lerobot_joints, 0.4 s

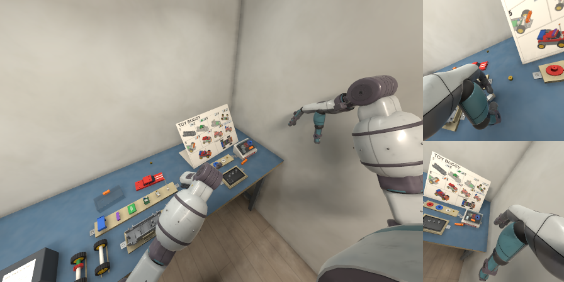R joints 19 52 35 116 60 -98 1, 521 -603 332, 0 0 -100, 100 0 0, 119, tips 21 -14 152, 30 130 154, 6 130 155. L joints 38 3 -50 104 -21 -114 80, 583 -66 38, 2 0 -100, -74 -67 -2, 14, tips 24 -34 134, 26 -82 135, 9 -54 93. Torso joints 523. Base. Camera 162 -29 708, 73 -25 -64, -33 -94 0
{"right_j1.pos": 18.9, "right_j2.pos": 51.6, "right_j3.pos": 35.1, "right_j4.pos": 115.6, "right_j5.pos": 59.6, "right_j6.pos": -97.9, "right_j7.pos": 1.0, "right_grip.pos": 100, "right_thumb_x.pos": 21.3, "right_thumb_y.pos": -13.6, "right_thumb_z.pos": 151.9, "right_index_x.pos": 30.0, "right_index_y.pos": 129.6, "right_index_z.pos": 153.6, "right_middle_x.pos": 5.7, "right_middle_y.pos": 130.2, "right_middle_z.pos": 154.5, "left_j1.pos": 38.4, "left_j2.pos": 2.9, "left_j3.pos": -49.8, "left_j4.pos": 104.4, "left_j5.pos": -21.4, "left_j6.pos": -114.3, "left_j7.pos": 80.2, "left_grip.pos": 12, "left_thumb_x.pos": 24.3, "left_thumb_y.pos": -34.1, "left_thumb_z.pos": 133.5, "left_index_x.pos": 25.8, "left_index_y.pos": -82.4, "left_index_z.pos": 135.3, "left_middle_x.pos": 8.5, "left_middle_y.pos": -54.3, "left_middle_z.pos": 92.8, "t1.pos": 523.4, "forward.pos": 0.0, "left.pos": 0.0, "turn_left.pos": 0.0}

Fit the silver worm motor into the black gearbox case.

{"right_j1.pos": 18.8, "right_j2.pos": 51.6, "right_j3.pos": 35.1, "right_j4.pos": 115.6, "right_j5.pos": 59.6, "right_j6.pos": -97.9, "right_j7.pos": 1.0, "right_grip.pos": 100, "right_thumb_x.pos": 21.2, "right_thumb_y.pos": -13.5, "right_thumb_z.pos": 151.9, "right_index_x.pos": 30.0, "right_index_y.pos": 129.5, "right_index_z.pos": 153.6, "right_middle_x.pos": 5.7, "right_middle_y.pos": 130.2, "right_middle_z.pos": 154.5, "left_j1.pos": 32.5, "left_j2.pos": -7.7, "left_j3.pos": -39.6, "left_j4.pos": 99.0, "left_j5.pos": -38.5, "left_j6.pos": -115.3, "left_j7.pos": 79.4, "left_grip.pos": 12, "left_thumb_x.pos": 24.4, "left_thumb_y.pos": -34.0, "left_thumb_z.pos": 133.6, "left_index_x.pos": 25.8, "left_index_y.pos": -82.5, "left_index_z.pos": 135.6, "left_middle_x.pos": 8.5, "left_middle_y.pos": -54.4, "left_middle_z.pos": 92.5, "t1.pos": 523.8, "forward.pos": -0.1, "left.pos": 0.1, "turn_left.pos": 0.0}
